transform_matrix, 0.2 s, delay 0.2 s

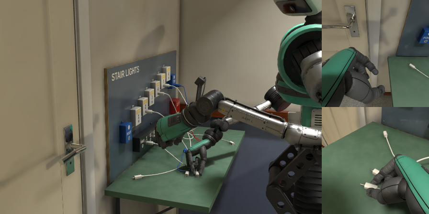R 381 7 815, -20 56 -81, 94 34 1, 0, tips 17 36 126, 16 57 127, 7 43 69, -10 40 62, -21 40 55. L 404 313 1031, 16 -57 -81, -96 -28 0, 14, tips 15 -26 124, 15 -67 126, 7 -43 74, -10 -40 66, -21 -39 60. Base. Camera 102 1349 1389, 29 -93 -23, -95 -30 1
right matrix: -0.278 0.940 -0.198 0.381 0.756 0.341 0.559 0.007 0.593 0.006 -0.806 0.815; gripper: 0.000; thumb: 0.017 0.036 0.126; index: 0.016 0.057 0.127; middle: 0.007 0.043 0.069; ring: -0.010 0.040 0.062; little: -0.021 0.040 0.055
left matrix: 0.229 -0.960 0.162 0.404 -0.773 -0.281 -0.568 0.313 0.591 0.005 -0.807 1.031; gripper: 0.014; thumb: 0.015 -0.026 0.124; index: 0.015 -0.067 0.126; middle: 0.007 -0.043 0.074; ring: -0.010 -0.040 0.066; little: -0.021 -0.039 0.060
base: 0.000 0.000 0.000

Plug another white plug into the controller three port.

right matrix: -0.269 0.943 -0.197 0.377 0.766 0.333 0.550 0.005 0.585 -0.003 -0.811 0.826; thumb: 0.016 0.054 0.120; index: 0.020 0.037 0.119; middle: 0.007 0.043 0.065; ring: -0.010 0.041 0.057; little: -0.021 0.040 0.053
left matrix: 0.229 -0.960 0.162 0.404 -0.774 -0.281 -0.568 0.313 0.591 0.005 -0.807 1.031; middle: 0.006 -0.044 0.074; little: -0.021 -0.039 0.059
